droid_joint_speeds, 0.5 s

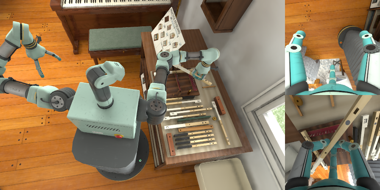R joints 81 1 80 85 58 124 -99, 466 -518 143, 2 1 -100, -88 47 -1, 6, tips 0 -16 145, 5 7 142, -5 7 142. L joints 132 89 -101 122 -137 154 -77, 289 454 300, 0 0 -100, 64 -77 0, 142, tips 0 82 147, 71 -41 147, -71 -41 147. Torso joints 328. Base. Camera -248 -160 1082, 47 2 -88, 13 -99 5

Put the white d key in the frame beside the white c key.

[0.04, -0.27, 0.07, -0.13, 0.05, -0.12, -0.66, 0.91, 0.000, 0.000, 0.000, 0.000, 0.000, 0.000, 0.000, 0.000, 0.000, 0.00, 0.00, 0.00, 0.00, 0.01, -0.01, 0.01, 0.00, 0.000, 0.000, 0.000, 0.000, 0.000, 0.000, 0.000, 0.000, 0.000, 0.002, 0.000, 0.000, 0.000]
